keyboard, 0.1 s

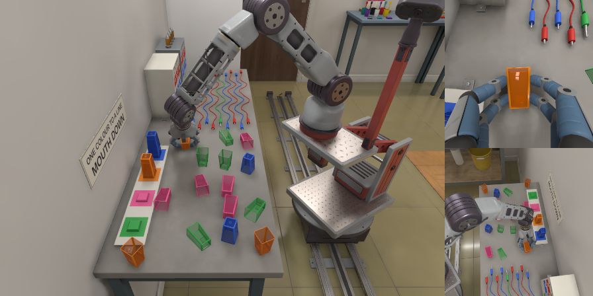R -148 653 898, -6 86 50, 99 1 11, 34, tips 18 -25 147, 18 25 147, -18 23 147, -18 -23 147. Base. Camera 680, 0 61 79, 100 0 0

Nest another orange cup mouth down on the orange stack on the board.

> a1 r8 s1 e1 j1 x15
